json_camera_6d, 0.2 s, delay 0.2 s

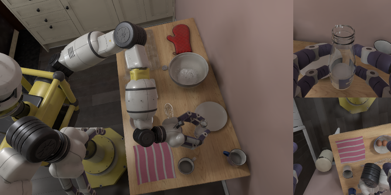R -215 244 769, 14 44 89, 4 -90 44, 202, tips 29 -117 235, 29 116 235, -29 116 235, -29 -116 235. L 293 167 1085, 91 -5 40, 26 84 -47, 41, tips 30 34 233, 29 -33 233, -29 -43 234, -29 43 234. Camera 2014, -14 -44 -89
{"right": {"position": [-0.215, 0.244, 0.769], "rotation": [-0.989, 0.031, 0.146, 0.036, -0.899, 0.437], "gripper": 0.202, "thumb": [0.029, -0.117, 0.235], "index": [0.029, 0.116, 0.235], "middle": [-0.029, 0.116, 0.235], "ring": [-0.029, -0.116, 0.235]}, "left": {"position": [0.293, 0.167, 1.085], "rotation": [0.314, -0.538, -0.783, 0.259, 0.841, -0.474], "gripper": 0.041, "thumb": [0.030, 0.034, 0.233], "index": [0.029, -0.033, 0.233], "middle": [-0.029, -0.043, 0.234], "ring": [-0.029, 0.043, 0.234]}}

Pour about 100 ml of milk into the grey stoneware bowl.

{"right": {"position": [-0.215, 0.244, 0.768], "rotation": [-0.989, 0.032, 0.146, 0.036, -0.899, 0.437], "gripper": 0.202, "thumb": [0.029, -0.117, 0.235], "index": [0.029, 0.116, 0.235], "middle": [-0.029, 0.116, 0.235], "ring": [-0.029, -0.116, 0.235]}, "left": {"position": [0.293, 0.166, 1.083], "rotation": [0.313, -0.538, -0.783, 0.259, 0.841, -0.474], "gripper": 0.026, "thumb": [0.030, 0.020, 0.229], "index": [0.029, -0.008, 0.224], "middle": [-0.029, -0.006, 0.221], "ring": [-0.029, 0.006, 0.221]}}
